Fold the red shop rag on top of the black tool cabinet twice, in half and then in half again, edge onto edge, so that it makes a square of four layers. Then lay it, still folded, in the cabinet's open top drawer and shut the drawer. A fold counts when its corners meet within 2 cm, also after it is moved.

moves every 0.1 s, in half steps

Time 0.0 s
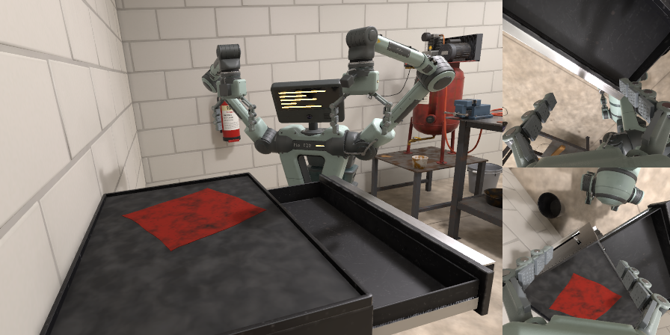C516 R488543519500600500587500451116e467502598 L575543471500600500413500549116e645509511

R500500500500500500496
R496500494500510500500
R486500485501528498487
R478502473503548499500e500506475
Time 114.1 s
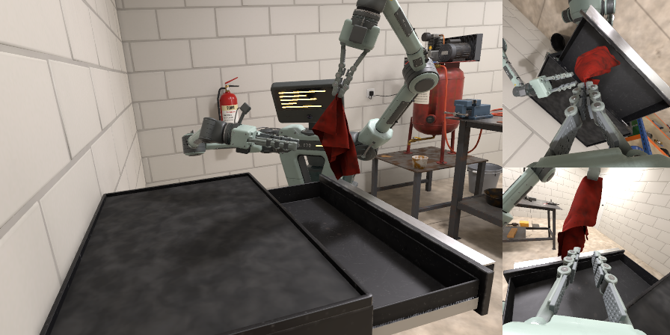C516 R528547473595518473472500404026e444562566 L560513468468594512587534466002e630509504

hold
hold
R517496495
R536494489
R547492487
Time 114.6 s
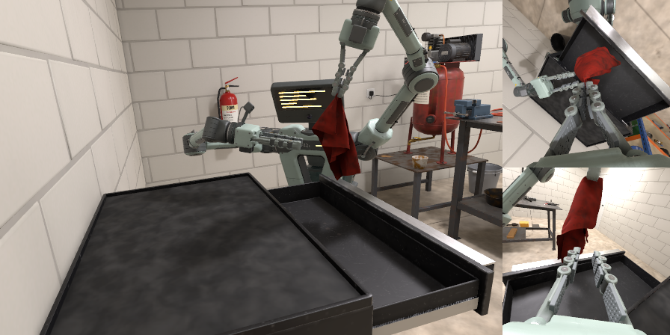C516 R532546472595518473472500404026e445561564 L560512468468594512587534466002e630509504

R547492487
R543494487
R538498488
R533502490
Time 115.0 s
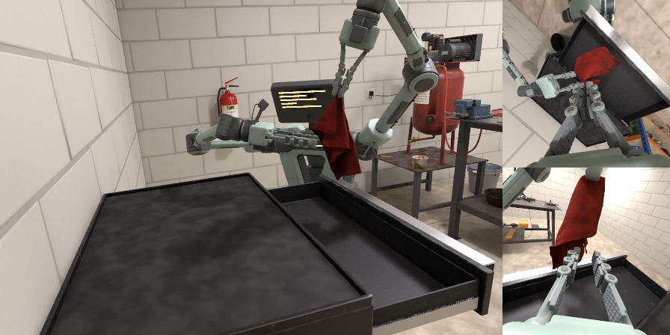C516 R542545469595518473472500404026e449559559 L560513468468594512587534466002e630509504

R530504492
R530506492e510494491
R528506493
R516502497
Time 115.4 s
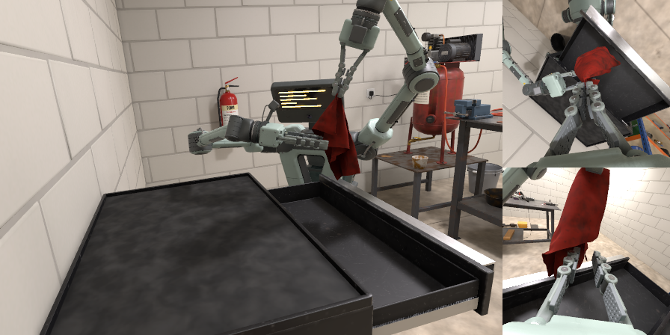C516 R549546467595518473472500404026e452558556 L560513468468594512587534466002e630508504

hold
hold
R500500500500502500474
hold
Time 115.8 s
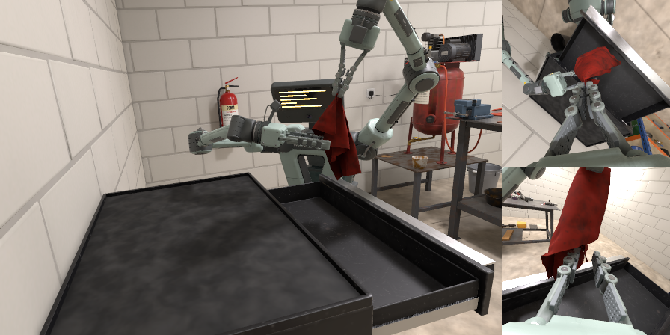C516 R549546467594518472471500404026e452558556 L560513468468594513587534466002e630508504

hold
hold
hold
hold
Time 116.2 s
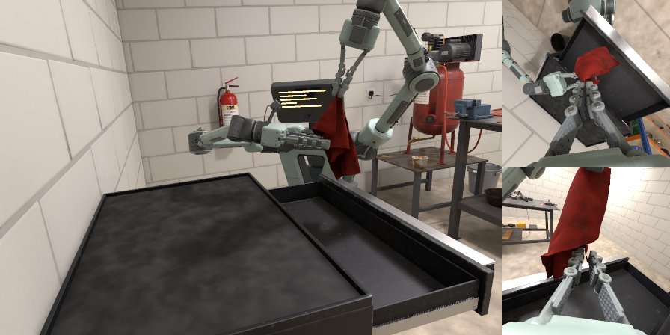C516 R549546467594518472471500404005e452558556 L560513468468594513587534466002e630508504

hold
hold
hold
hold
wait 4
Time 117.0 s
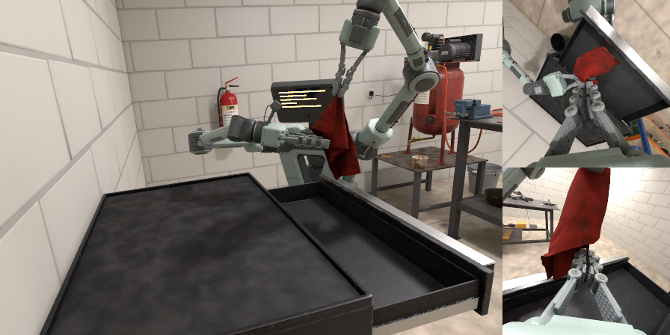C516 R549546467594518472471500404002e452558556 L560513468468594512587534466002e630508504

R497478501499500504500 L511496498501496503500
R494458504499500508500 L521492495502492505500
R494444506502500511500 L528488493504490506500e516500510
R494440504502502513500 L529486491504490506500e514496514
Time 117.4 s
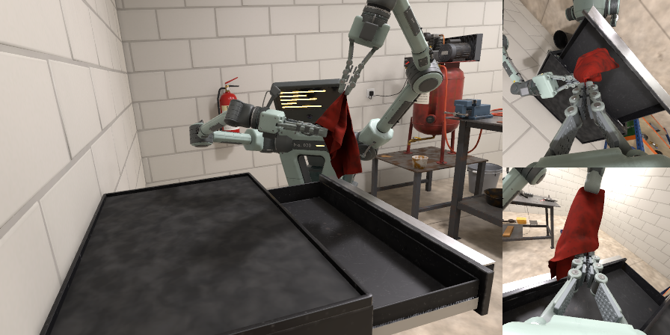C516 R548536468593524472471499404002e454551557 L565511466464592513588538472002e633509504

R492438506500502513500 L529484491504490506500e516498510
R494438506498502512500 L530486492504490506500e518500509
R492438506498502512500 L531486490504488508500e520500509
R492438506498502512500 L529486489504488508500e518500509
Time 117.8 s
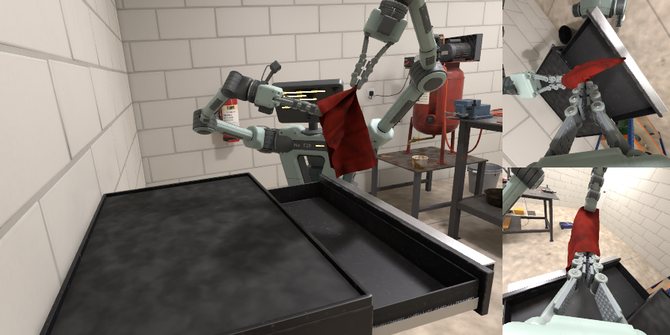C516 R546523469590533470470495405002e458539558 L572507464458590512588544481002e637509507

R494444504498502512500 L526488492504490506500e514500507
R494454504497502509500 L522490493502492505528
R497474503 L512494496501494503500
hold
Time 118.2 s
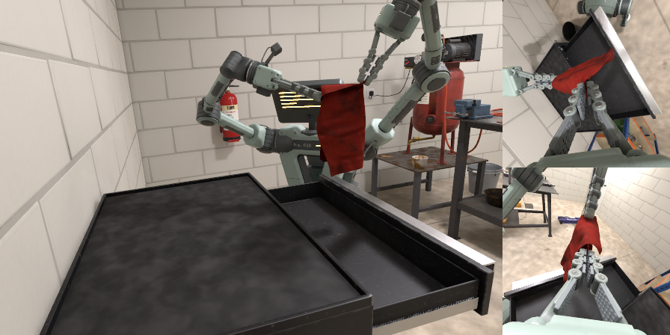C516 R545514470587537469469492405002e462531559 L576505463454588511587547487009e639509508

hold
hold
hold
R500498500499500502500 L504502499502498501500
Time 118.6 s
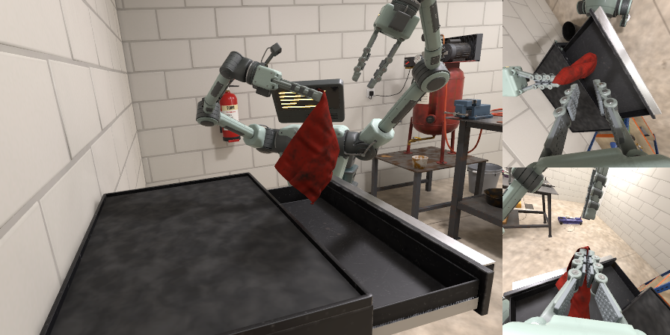C516 R545515470587537469469492405002e462531559 L575506463455588511587547487030e639509508

R498492499497500508500 L520508498508484501500
R499486502495502515500 L539514499514466503500
R501480504493504521500 L560522498521446505500
R499474504489506526500 L573530498527432507504
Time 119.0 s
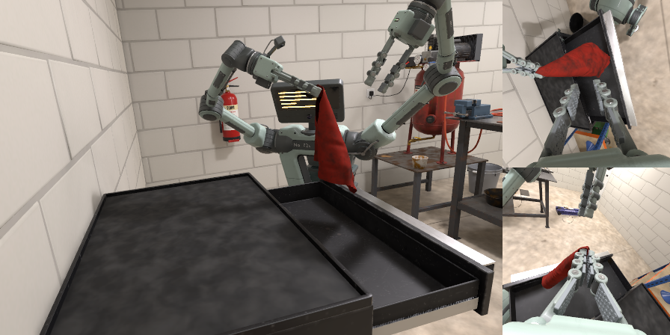C516 R544511470582546465469484406002e466526559 L585510463449586507585549521030e650512510

R497476501487504525500 L565542502529428508500
R497480503486504523500 L549552506532430505500
R497486503487502519500 L526560511539434505500
R497490503488502515500 L510566514540440506500e556548522
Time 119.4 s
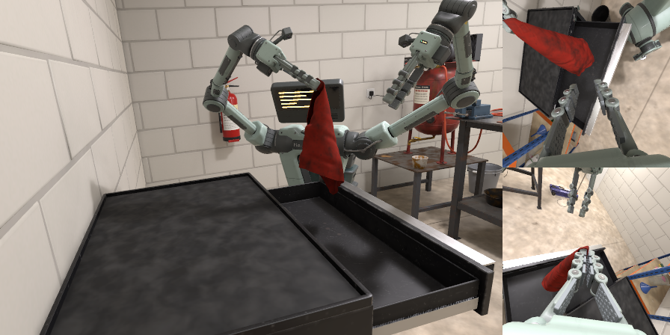C516 R544507471572555458471469409002e470519562 L594522465442582500557540572034e669524516

R498494499490502511500 L500572517542444508500
R497494501488500511500 L495574520540446514500
R497496501488500511500 L493576519536448519500
R499496502490500511500e501486515 L493574519534450523500
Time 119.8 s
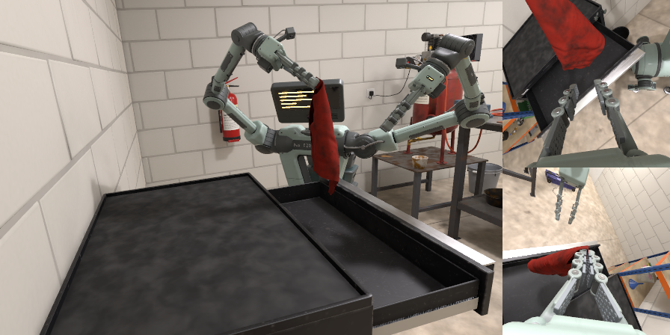C516 R543506471567557453473459413002e470517564 L593539469433574497517520596034e681541519

R499496502490500509500 L493570519529454527500
R499496502488500509500 L491566518522458527500
R499498502491500507500 L491556514517466525500e480670459
R497496501494500506500 L494544511512474521500
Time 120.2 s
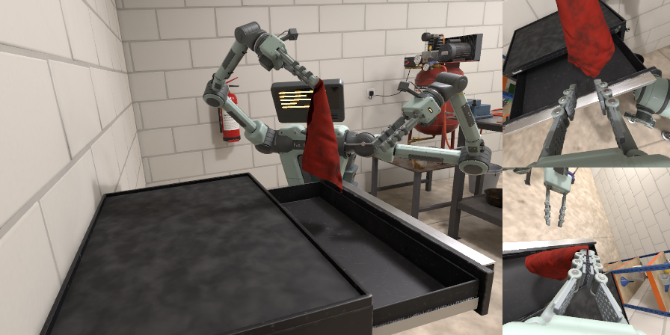C516 R543505471564558449476451416002e470514567 L591552472421560485485505599034e683579512

R499496502494498504500 L500528506507484511500
L499510502503494503500
R498500499
hold
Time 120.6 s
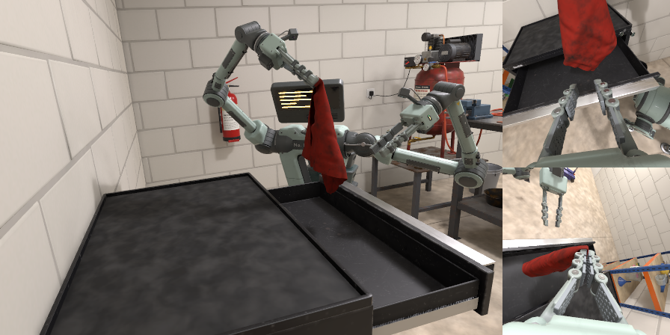C516 R543505471563557448478449417002e470514567 L591555473420557482480503598034e681590510

hold
hold
hold
hold
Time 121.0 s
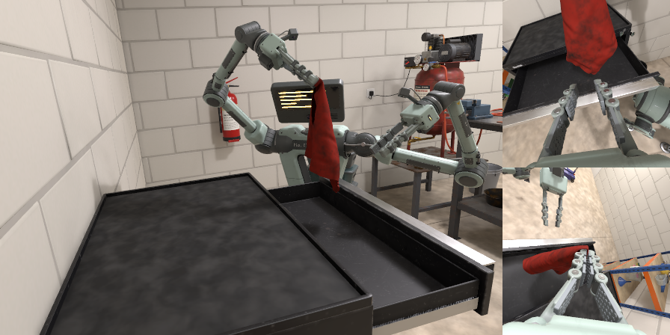C516 R543505471563557448478449417002e470514567 L591555473420557482480503598034e681589510

hold
hold
hold
hold
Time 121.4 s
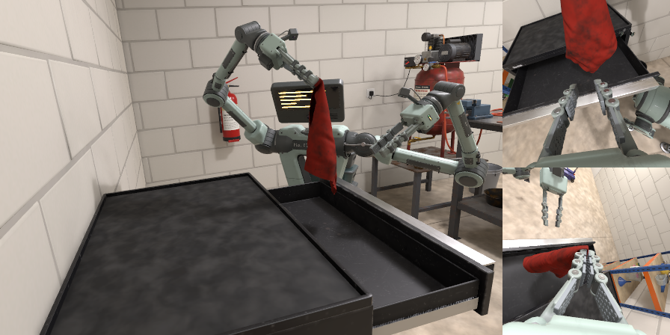C516 R543505471563557448478449417002e470514567 L591555473420557482480503598034e681589510

hold
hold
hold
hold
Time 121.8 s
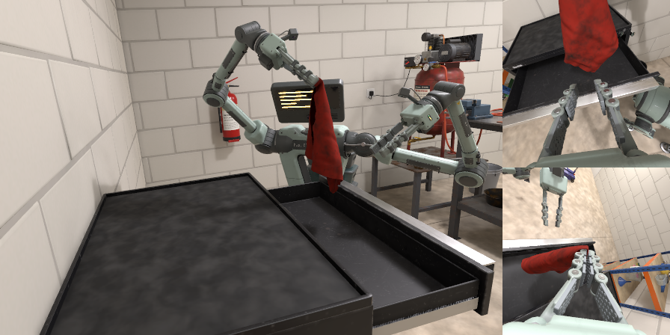C516 R543505471563557448478449417002e470514567 L591555473420557482480503598034e681589510

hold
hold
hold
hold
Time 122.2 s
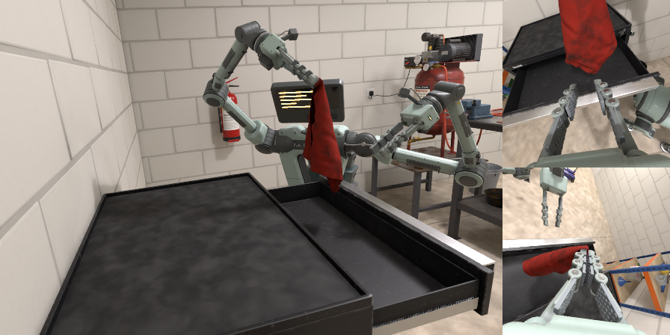C516 R543505471563557448478449417002e470514567 L591555473420557482480503598034e681589510

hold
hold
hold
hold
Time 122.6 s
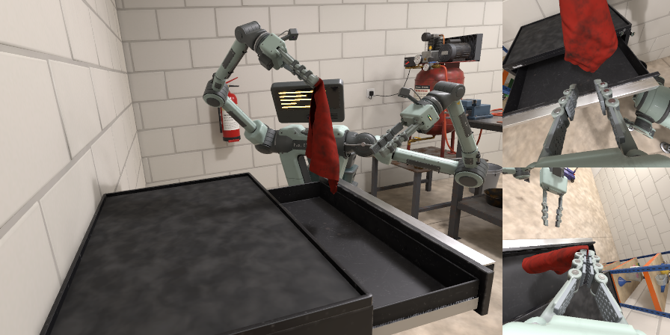C516 R543505471563557448478449417002e470514567 L591555473420557482480503598034e681589510

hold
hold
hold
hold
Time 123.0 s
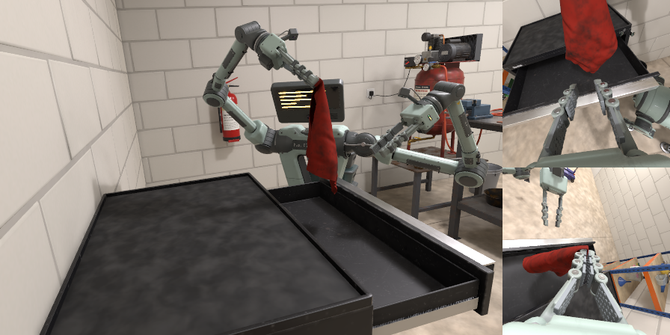C516 R543505471563557448478449417002e470514567 L591555473420557482480503598034e681589510

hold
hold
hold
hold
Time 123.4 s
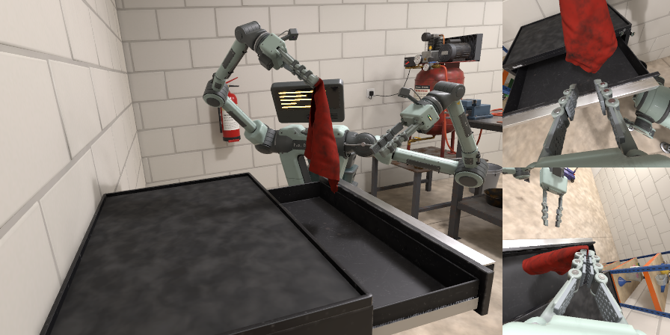C516 R543505471563557448478449417002e470514567 L591555473420557482480503598034e681589510

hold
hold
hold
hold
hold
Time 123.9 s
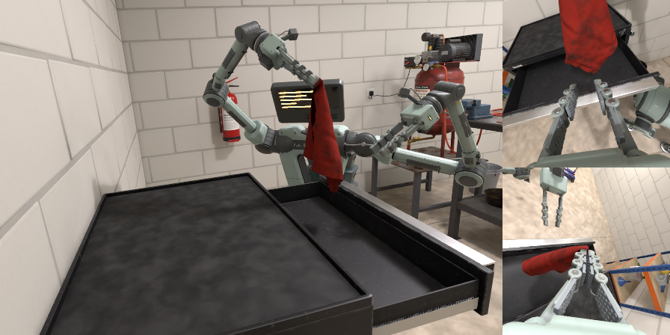C516 R543505471563557448478449417002e470514567 L591555473420557482480503598034e681589510

R499500502517514487500
R498500506536526475500
R497500508547530470500
R498500506552534467500
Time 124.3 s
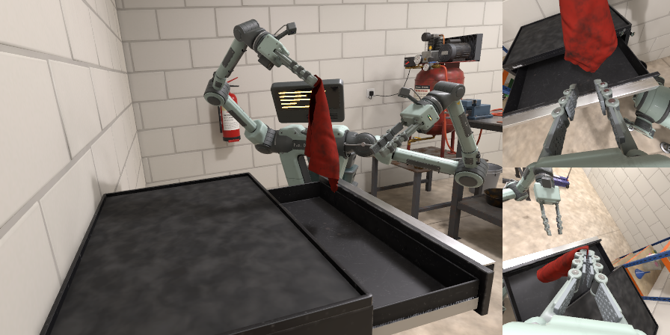C516 R543505473564559452458475413002e472513567 L591555473420557482480503598034e681589510

R498500506554538466500e518484504
R497500508558542467500
R497500509561544466500
R495500507563546465500
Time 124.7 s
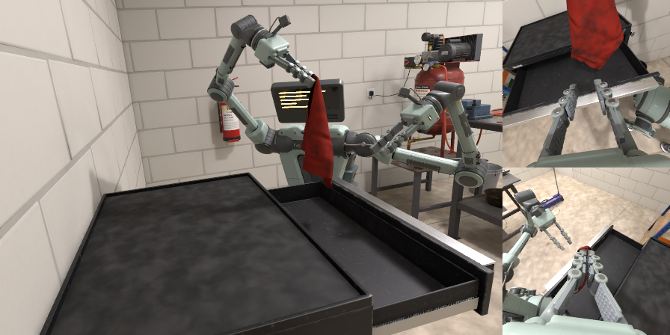C516 R542505474566562458432525431002e476510568 L591555473420557482480503598034e681589510

R495500507567548466500
R497500509569550467500
R497500509571552468500
R497500508570552469500e525488496
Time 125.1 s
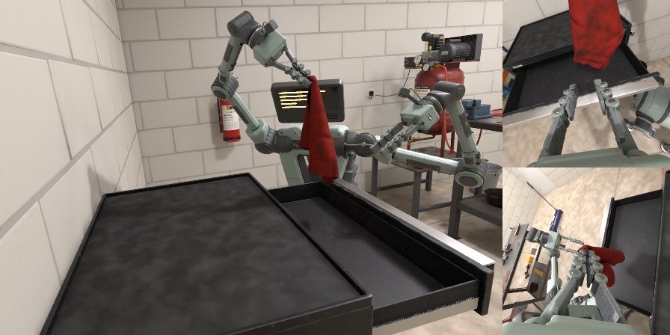C516 R541505476568565467428567485002e480508567 L591554473420557482480503598034e681589510

R497500508569552471500
R497500509571552474500
R495500509570552476500
R497500508569550478500
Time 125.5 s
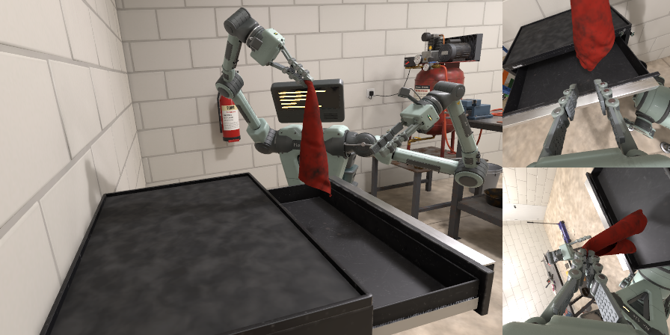C516 R540505478570567475450571549002e484507565 L591555473420557482480503598034e681589510

R499500508566548481500
R498502506563548484500
R497502508560546485500
R497500508558542486500
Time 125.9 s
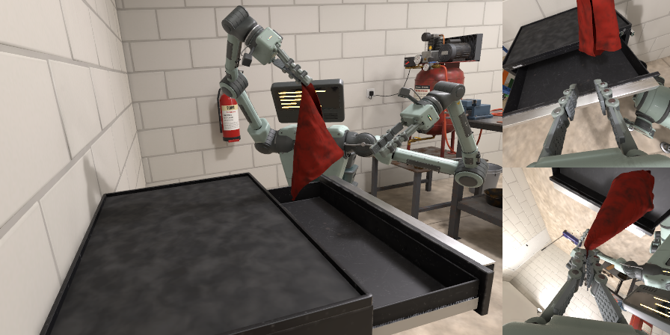C516 R540505480571568482484540590002e488507563 L591555473420557482480503598034e681589510

R496500505553538489500
R499500504546532491500
R499502502527520495500
hold
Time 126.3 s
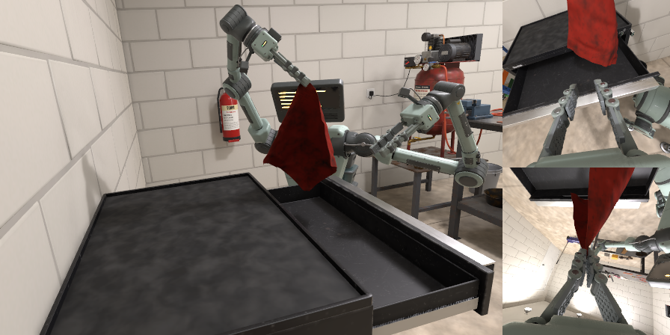C516 R539505480572568488508509599002e491508560 L591555473420557482480503598034e681589510

hold
R500498500500500500500
hold
hold
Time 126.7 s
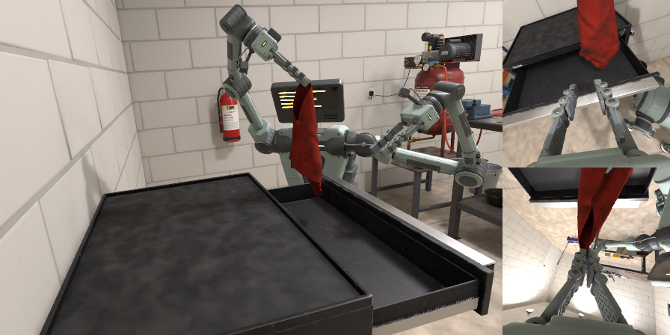C516 R539505480572568488508509599002e491508560 L591555473420557482480503598034e681589510

hold
hold
hold
hold
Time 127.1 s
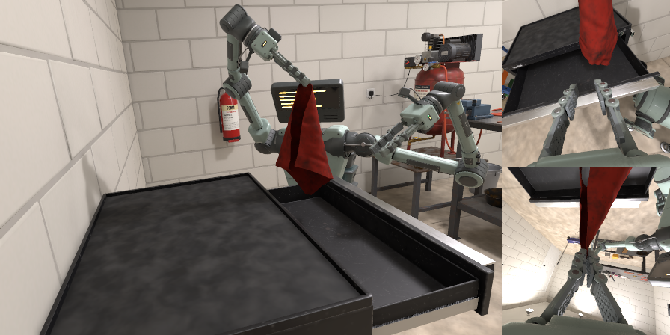C516 R539505480572568488508509599002e491508560 L591555473420557482480503598034e681589510

hold
hold
hold
hold
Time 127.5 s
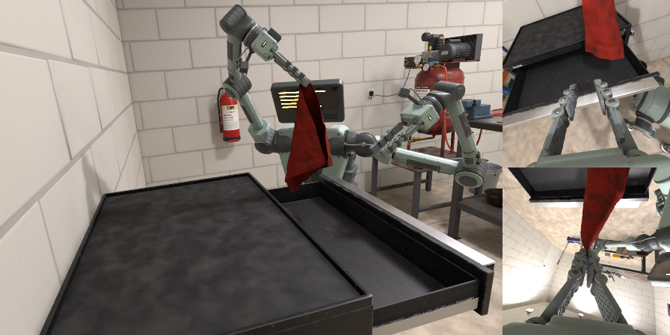C516 R539505480572568488508509599002e491508560 L591555473420557482480503598034e681589510

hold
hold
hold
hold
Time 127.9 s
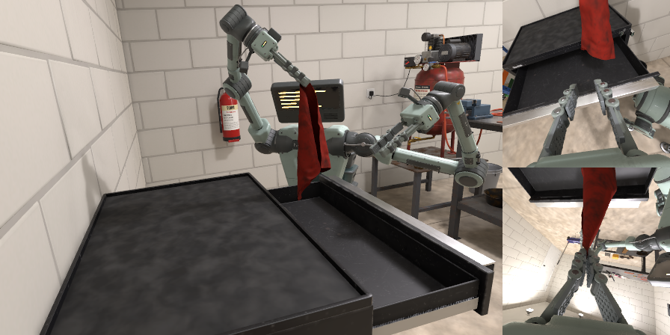C516 R539505480572568488508509599002e491508560 L591555473420557482480503598034e681589510

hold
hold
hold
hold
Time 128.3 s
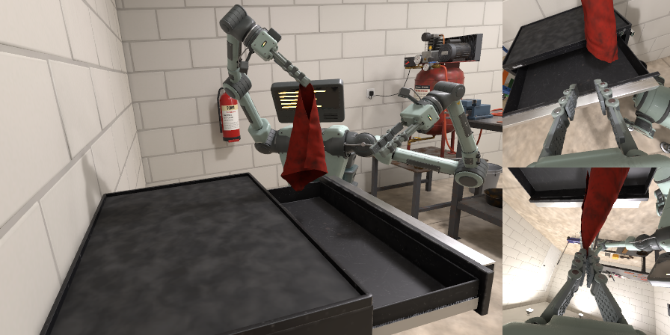C516 R539505480572568488508509599002e491508560 L591555473420557482480503598034e681589510

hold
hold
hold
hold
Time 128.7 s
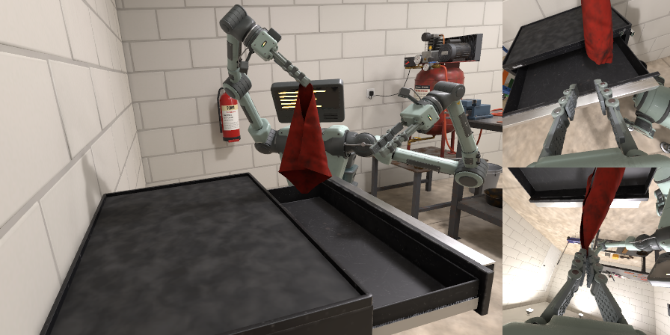C516 R539505480572568488508509599002e491508560 L591555473420557482480503598034e681589510

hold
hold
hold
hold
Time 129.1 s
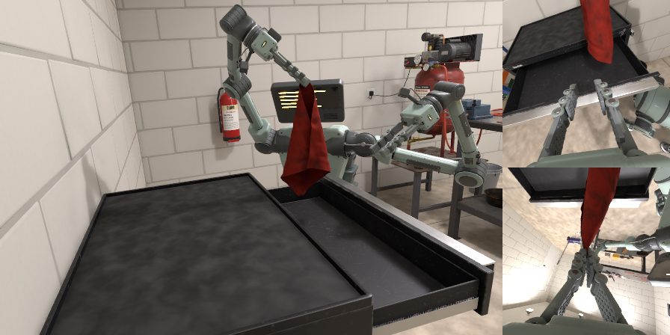C516 R539505480572568488508509599002e491508560 L591555473420557482480503598034e681589510

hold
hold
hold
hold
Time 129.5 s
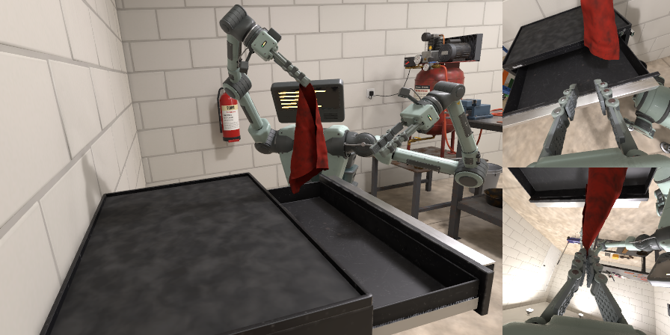C516 R539505480572568488508509599002e491508560 L591555473420557482480503598034e681589510

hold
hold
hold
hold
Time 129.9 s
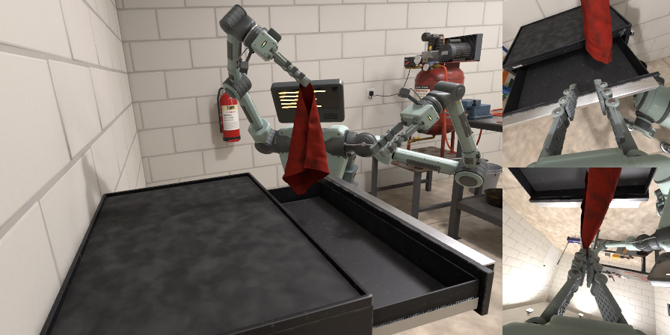C516 R539505480572568488508509599002e491508560 L591555473420557482480503598034e681589510

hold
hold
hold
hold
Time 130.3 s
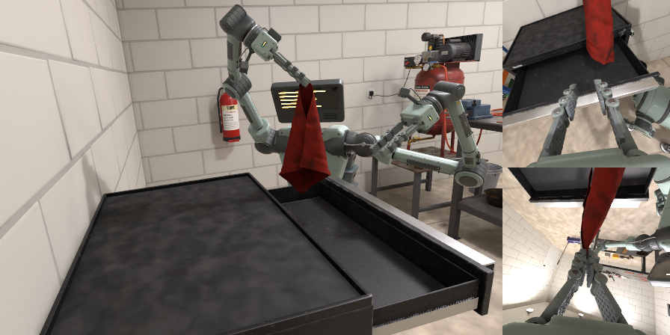C516 R539505480572568488508509599002e491508560 L591555473420557482480503598034e681589510

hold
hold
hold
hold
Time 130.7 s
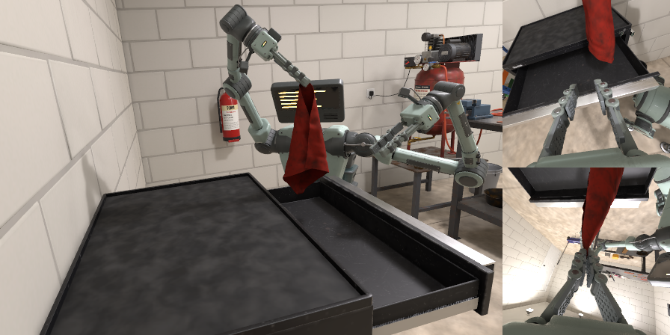C516 R539505480572568488508509599002e491508560 L591555473420557482480503598034e681589510

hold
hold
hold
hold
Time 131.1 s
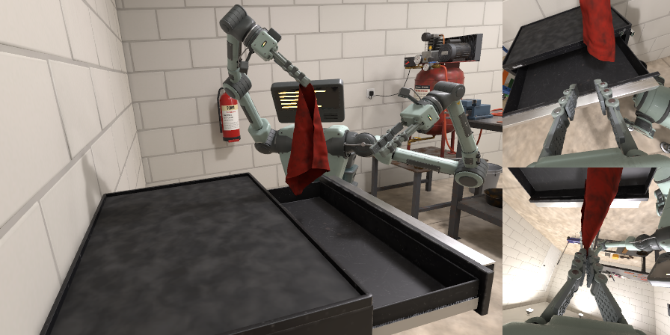C516 R539505480572568488508509599002e491508560 L591555473420557482480503598034e681589510

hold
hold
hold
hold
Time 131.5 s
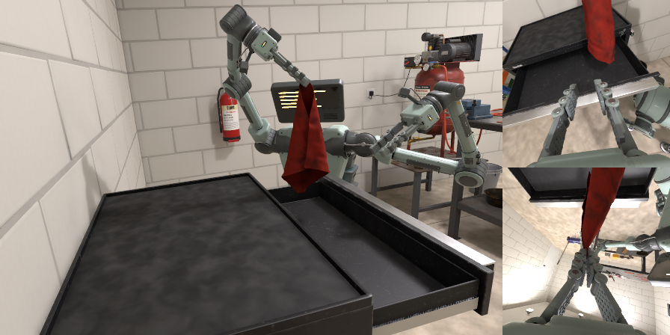C516 R539505480572568488508509599002e491508560 L591555473420557482480503598034e681589510

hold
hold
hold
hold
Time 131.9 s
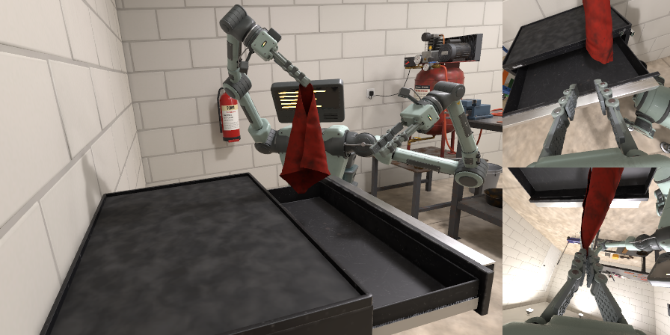C516 R539505480572568488508509599002e491508560 L591555473420557482480503598034e681589510

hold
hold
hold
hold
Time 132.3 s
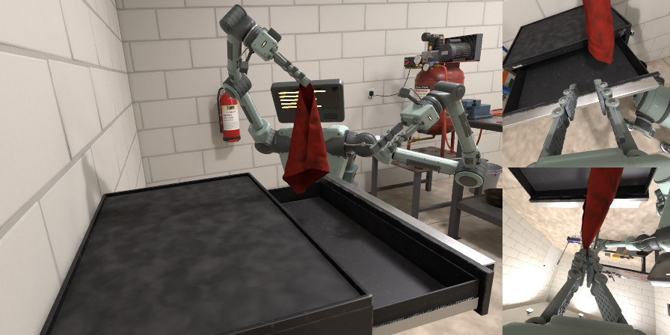C516 R539505480572568488508509599002e491508560 L591555473420557482480503598034e681589510

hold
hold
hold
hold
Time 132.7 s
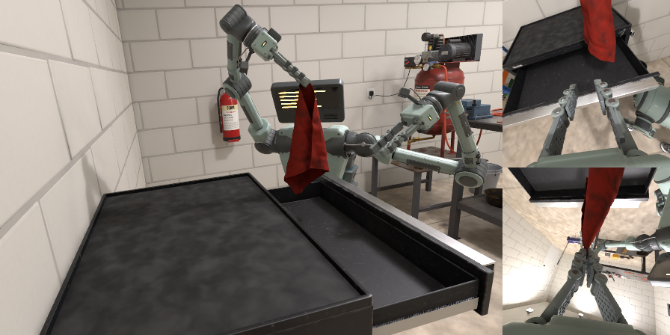C516 R539505480572568488508509599002e491508560 L591555473420557482480503598034e681589510

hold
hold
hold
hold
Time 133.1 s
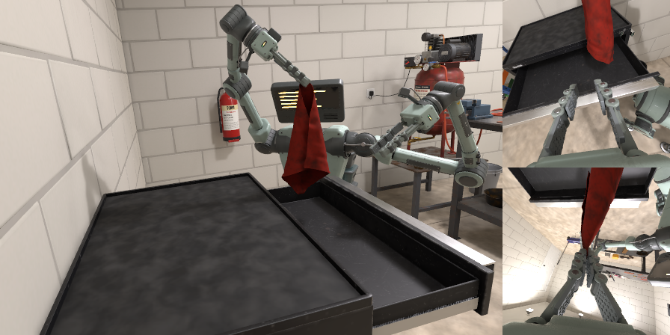C516 R539505480572568488508509599002e491508560 L591555473420557482480503598034e681589510

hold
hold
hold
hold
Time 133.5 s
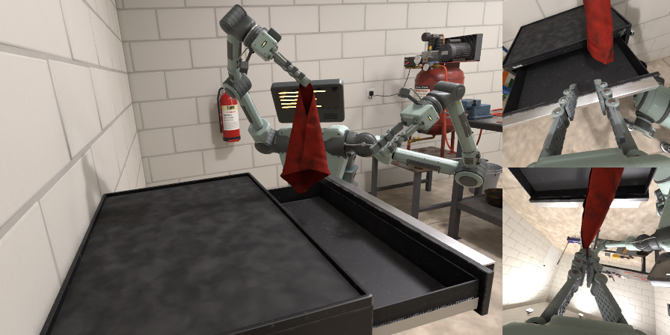C516 R539505480572568488508509599002e491508560 L591555473420557482480503598034e681589510

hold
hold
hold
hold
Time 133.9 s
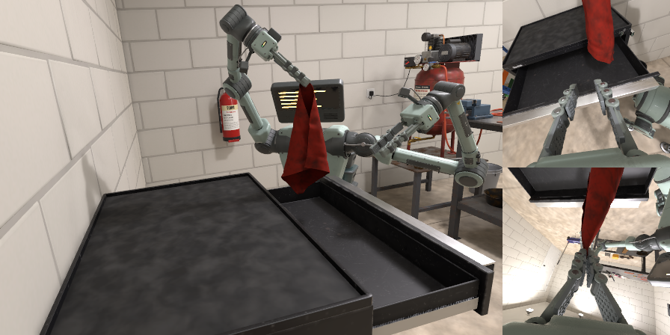C516 R539505480572568488508509599002e491508560 L591555473420557482480503598034e681589510

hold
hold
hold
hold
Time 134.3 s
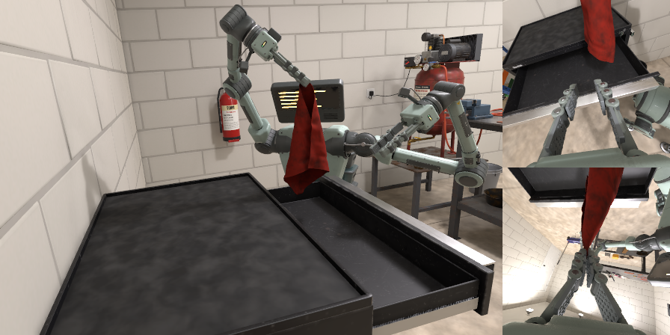C516 R539505480572568488508509599002e491508560 L591555473420557482480503598034e681589510

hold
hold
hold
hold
